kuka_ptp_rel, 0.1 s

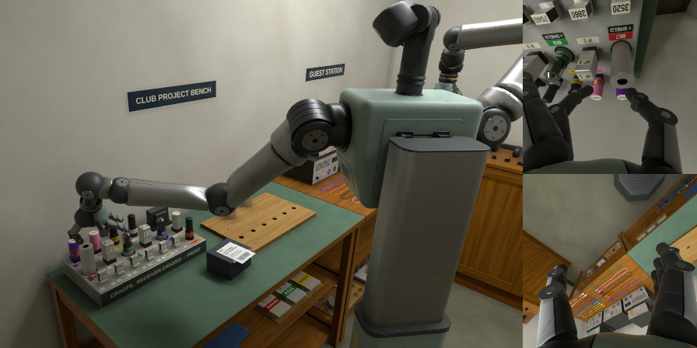R joints -9 138 24 121 -69 44 53, 416 -337 501, 0 0 -100, 0 100 0, 126, tips 0 -75 145, 23 74 147, 0 74 147, -23 74 147. L joints 23 34 87 70 0 -93 -149, 257 857 179, 37 20 -91, -51 86 -2, 48, tips 0 33 145, 23 -102 129, 0 -33 147, -23 -101 131. Torso joints 870. Base. Camera -843 501 845, 91 -14 -38, -14 -99 4

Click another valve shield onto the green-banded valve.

R: PTP_REL {A1 -0.03, A2 0.03, A3 0.04, A4 0.00, A5 0.01, A6 0.01, A7 0.05}
L: PTP_REL {A1 0.00, A2 0.09, A3 0.01, A4 -0.27, A5 -0.01, A6 0.17, A7 0.01}
L: GRIP(48.8)
